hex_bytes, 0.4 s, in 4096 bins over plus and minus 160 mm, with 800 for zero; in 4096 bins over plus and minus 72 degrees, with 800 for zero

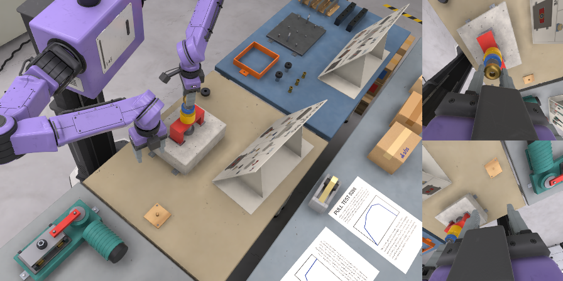R -104 954 602, -1 100 0, -85 0 -52, 62. L 4 987 853, 0 100 0, 28 0 -96, 36. Base. Camera 1237, 7 82 56, 100 -8 0

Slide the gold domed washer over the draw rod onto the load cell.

8008008008008008005647FF80482A800800800FF1800800800
